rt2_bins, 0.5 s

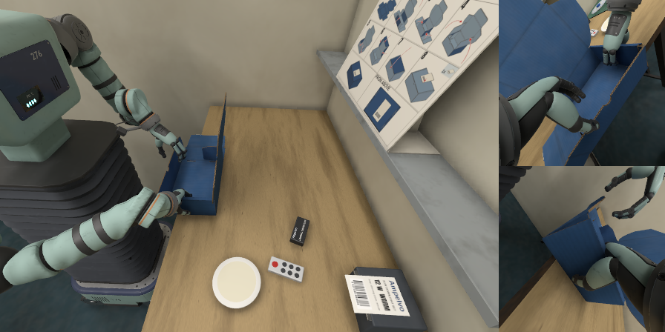R 440 -129 823, 33 8 -94, -1 100 8, 5, tips 12 32 103, 17 49 104, 4 50 104. L 364 25 905, 2 0 -100, -97 26 -2, 48, tips 13 -9 104, 18 -69 105, 3 -70 105. Base. Camera 618 -539 1405, 1 73 -68, 100 2 3

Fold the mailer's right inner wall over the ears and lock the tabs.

0 128 128 128 128 128 128 255 128 128 128 128 128 128 128 128 128 133 128 102 127 130 129 102 128 128 128 128 128 128 128 128 128 128 128 128
